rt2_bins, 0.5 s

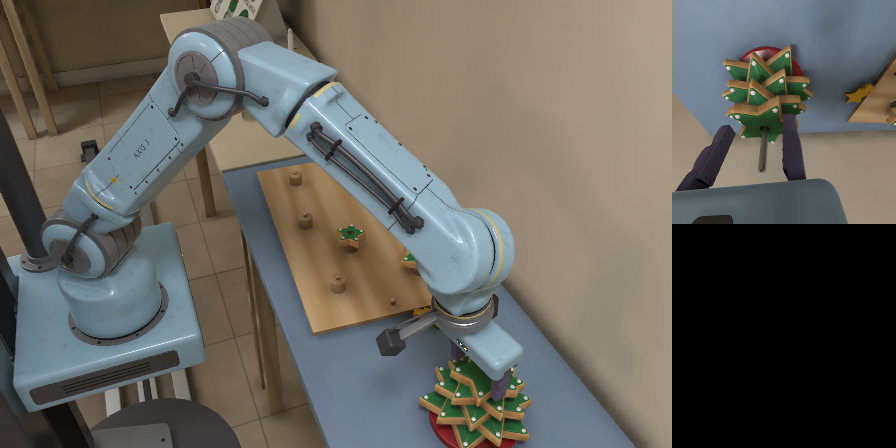R 480 -402 123, 16 4 -99, -21 98 0, 59. Camera 169 -785 719, 27 72 -64, 94 -35 0

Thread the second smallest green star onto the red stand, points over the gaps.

0 132 149 180 128 128 145 58
